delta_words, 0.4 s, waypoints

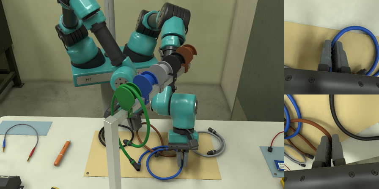R -18 704 831, 24 95 -22, -75 32 58, 7. L 139 718 665, -2 90 -43, -100 0 3, 7. Camera 758, 0 56 83, 100 -1 0

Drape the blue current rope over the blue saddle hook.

R right 0 close 7 L right 33 up 41 away 71 tipnear 3 ccw 1 close 7
